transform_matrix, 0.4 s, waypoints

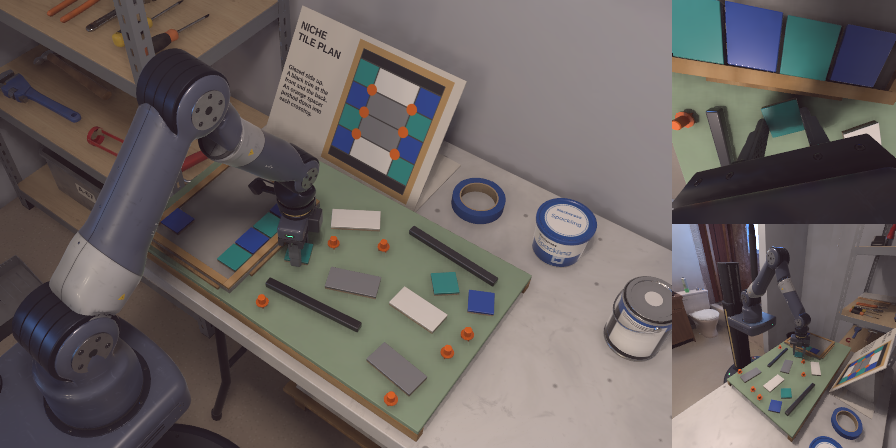R 514 -38 796, 0 0 -100, 91 42 0, 47. Base. Camera -158 -632 1917, 52 39 -76, 60 -80 0
matrix: -0.423 0.906 0.000 0.514 0.906 0.423 -0.002 -0.038 -0.002 -0.001 -1.000 0.796; gripper: 0.047
base: 0.000 0.000 0.000

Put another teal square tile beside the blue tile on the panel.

matrix: -0.447 0.895 -0.002 0.514 0.895 0.447 -0.003 -0.034 -0.002 -0.003 -1.000 0.820; gripper: 0.038
